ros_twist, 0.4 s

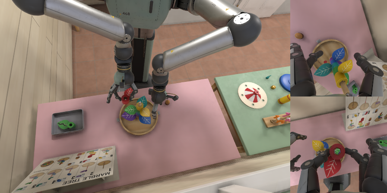R 506 -26 1097, 56 5 -83, 11 -99 2, 32, tips 0 -29 145, 23 77 145, 0 21 146, -23 77 146. L 517 152 1006, 34 10 -93, 89 -36 29, 83, tips 0 52 145, 23 -99 132, 0 -49 147, -23 -102 129. Base. Camera 798 49 1790, -41 3 -91, -7 100 7

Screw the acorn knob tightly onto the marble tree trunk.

right_twist: {linear: {x: -0.011, y: 0.130, z: -0.016}, angular: {x: 0.00, y: 0.00, z: 0.12}}
right_gripper: {position: 0.018}
right_thumb: {thumb_x: 0.000, thumb_y: 0.000, thumb_z: 0.000}
right_index: {index_x: 0.000, index_y: 0.000, index_z: 0.000}
right_middle: {middle_x: 0.000, middle_y: 0.003, middle_z: 0.003}
right_ring: {ring_x: 0.000, ring_y: 0.000, ring_z: 0.000}
left_twist: {linear: {x: -0.151, y: 0.125, z: -0.124}, angular: {x: -0.55, y: 0.23, z: 1.63}}
left_gripper: {position: 0.084}
left_thumb: {thumb_x: 0.000, thumb_y: 0.000, thumb_z: 0.000}
left_index: {index_x: 0.000, index_y: 0.000, index_z: 0.000}
left_middle: {middle_x: 0.000, middle_y: 0.000, middle_z: 0.000}
left_ring: {ring_x: 0.000, ring_y: 0.000, ring_z: 0.000}
cmd_vel: {linear: {x: 0.000, y: 0.000}, angular: {z: 0.000}}
